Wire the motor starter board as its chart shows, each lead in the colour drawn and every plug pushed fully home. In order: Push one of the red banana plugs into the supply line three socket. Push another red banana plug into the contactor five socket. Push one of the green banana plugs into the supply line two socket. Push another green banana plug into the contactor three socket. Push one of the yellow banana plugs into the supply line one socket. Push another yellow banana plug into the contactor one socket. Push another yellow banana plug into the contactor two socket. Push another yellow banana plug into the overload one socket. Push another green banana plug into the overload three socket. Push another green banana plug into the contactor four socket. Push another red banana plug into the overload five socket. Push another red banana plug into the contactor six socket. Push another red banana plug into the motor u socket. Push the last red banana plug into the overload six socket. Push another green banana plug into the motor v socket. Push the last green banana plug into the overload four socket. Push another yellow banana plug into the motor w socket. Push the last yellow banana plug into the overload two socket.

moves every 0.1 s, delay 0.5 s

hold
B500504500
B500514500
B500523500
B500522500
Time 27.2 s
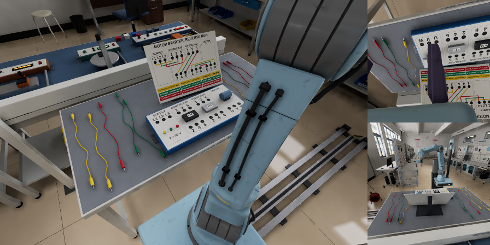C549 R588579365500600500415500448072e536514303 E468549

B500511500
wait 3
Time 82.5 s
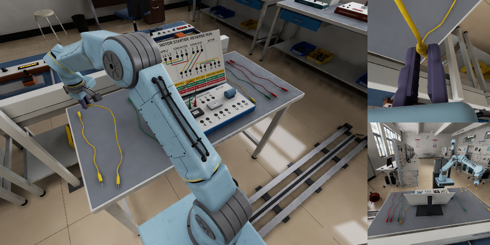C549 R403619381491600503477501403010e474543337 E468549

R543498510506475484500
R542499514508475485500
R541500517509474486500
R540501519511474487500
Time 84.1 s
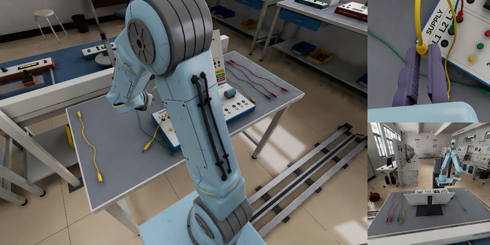C549 R470618392523565573595499470010e496522319 E468549

R501522500
R500510500
hold
hold
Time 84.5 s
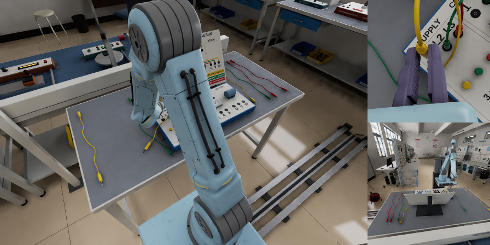C549 R477633396513558580599500484010e492528330 E468549

hold
R501503500
R501505500501500499500
R501506500
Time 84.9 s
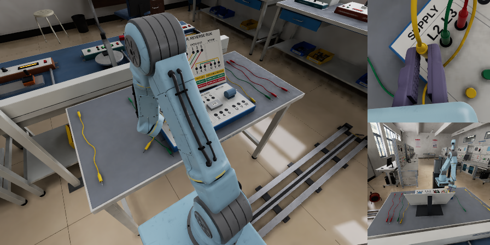C549 R478643396512558581599500485010e487536338 E468549

R500505499
R500505500
R500506500
R500508500
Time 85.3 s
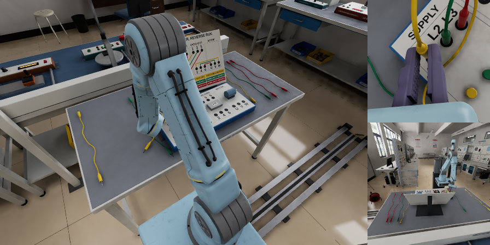C549 R477644396512558581599500485010e487536338 E468549

R500509500
R500511500
R500512500
R500510500
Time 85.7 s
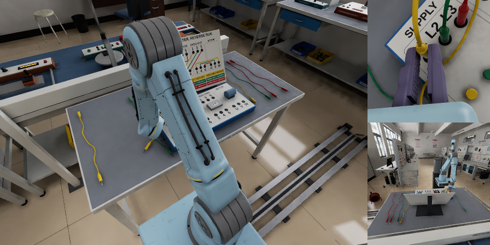C549 R478646396513557581599499485010e485538340 E468549

R500509500
R500502500
R500500500
R500501500
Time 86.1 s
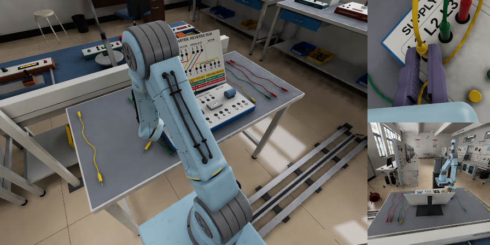C549 R478649396513556582599499485010e484541342 E468549

R500502500
hold
R500503500
hold
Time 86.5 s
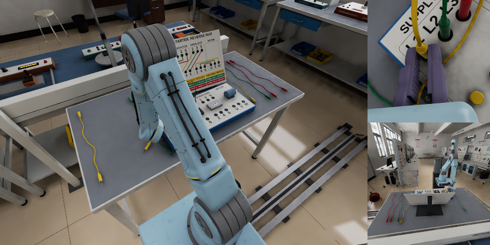C549 R478651396513556582599499485010e482542343 E468549

hold
R500503500499500500510
R500503500499500500508
hold
R500500500
R500499499
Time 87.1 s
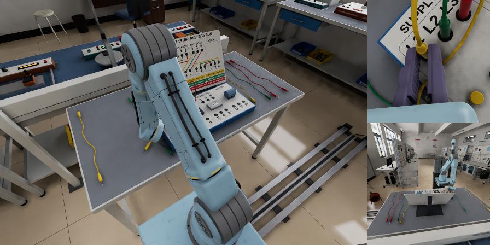C549 R478651396513556582599499485010e483542343 E468549

R501498498
R501493492
R499485485
R497475480497501501500
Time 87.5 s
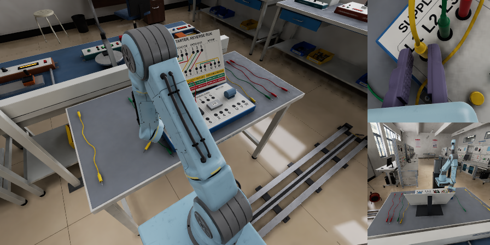C549 R478651396513557581599499485018e483542344 E468549

R497466477490502502500
R498463478486503502500
R498471484486503502500
R496480491486503503500e525482478
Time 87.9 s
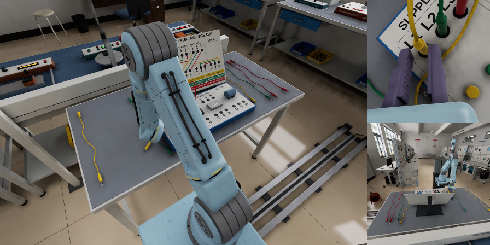C549 R478649394513557581599499485018e483541342 E468549

R497482493486504503500e526486485
R498482492486503503505e525489487
R496484490486503503500e522491491
R494486488485504504500e521493495
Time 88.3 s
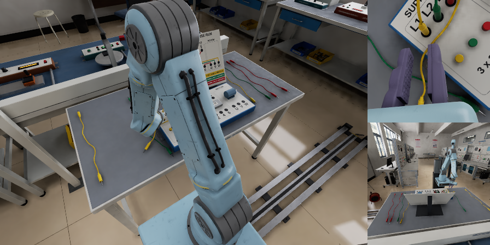C549 R477635385513568572598499482018e492527327 E468549

R493488486484504504500e520496498
R493492485483503504500e518499503
R492509483478504506500e511505517
R490528481473506508500
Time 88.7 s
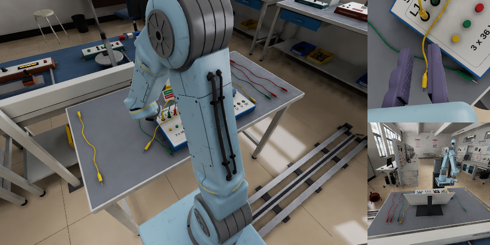C549 R475627381513581557598500478020e503520319 E468549

R491540485471507509500
R495543489472507509500
R497545492475506509500
R498544495481504507500
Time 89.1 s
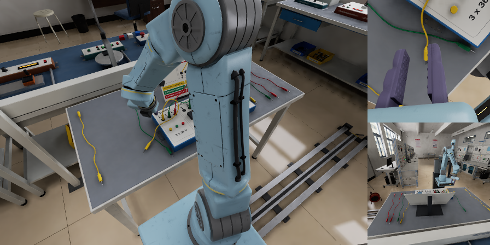C549 R472623375510593535596500473023e511518318 E468549

R499537496489502504500
R499527498496501502500
R500513498
R501505499
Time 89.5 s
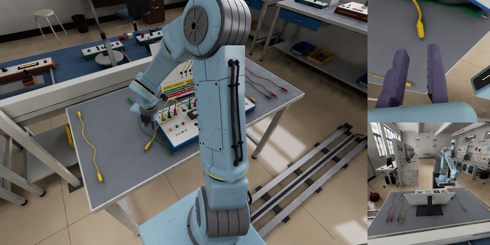C549 R469640369498600495593500464023e515527337 E468549

hold
hold
R494505495496504501500
R488510490493508503500
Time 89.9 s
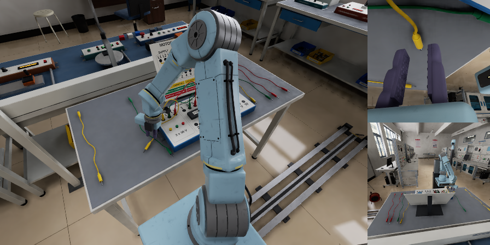C549 R468654368492598481592500462023e517539353 E468549

R487515490493509504500
R491517491494507503500
R494516494496504502500
R497511498
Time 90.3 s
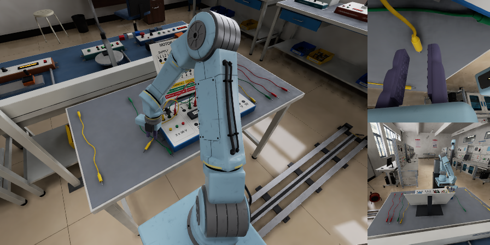C549 R468654367492598481592500462023e517540354 E468549

R500505499
R500502500
hold
R500500500500500500476
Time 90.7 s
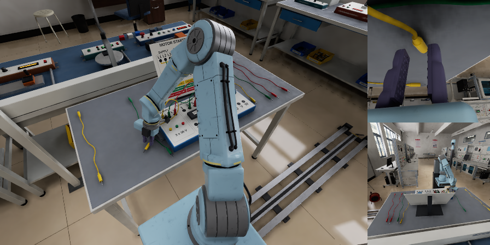C549 R463661363485595472587499451023e517546360 E468549

hold
hold
hold
hold
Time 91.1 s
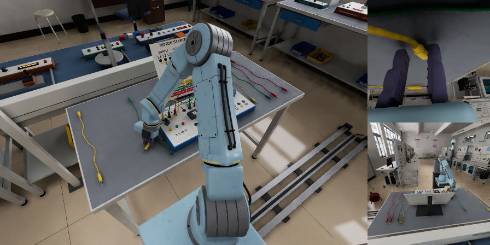C549 R463663363484595472587500450023e516548362 E468549

hold
hold
hold
R501485501
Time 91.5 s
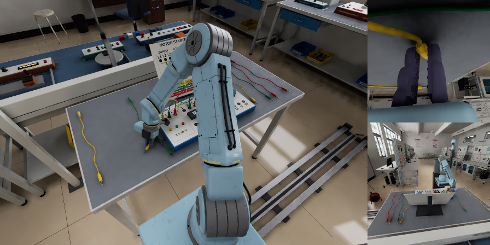C549 R463663363484595472587500450010e516548362 E468549

R502468503501500500500
R505452506503498498500
R506445508505495497500
R508441510509491495500
R511442513513488494500
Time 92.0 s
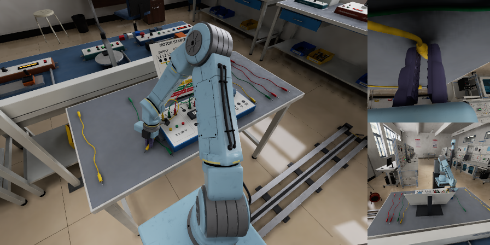C549 R463663363484595472587500450010e516548362 E468549

R512444515516486493500
R513445517518485493500
R515447519519484494500
R518451523519484496500
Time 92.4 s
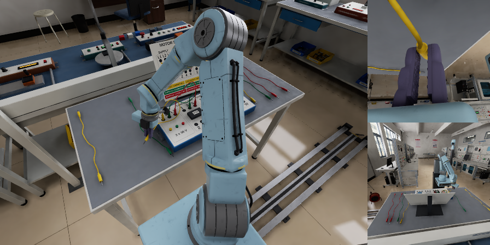C549 R464648365486596475588500452010e521536350 E468549

R522455528519484497500
R526459532520484498500
R530467537521484499500
R533476542521484500500
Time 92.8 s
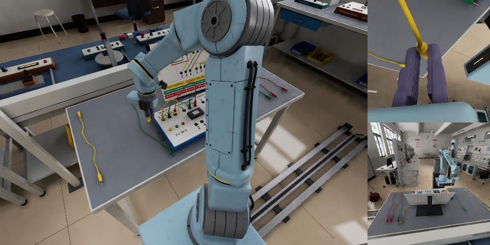C549 R470620371499600497596500472010e522522329 E468549

R535485545520484502500
R535495544520484503500
R533512541520484504500e528505517
R527526535519485505500e534510528
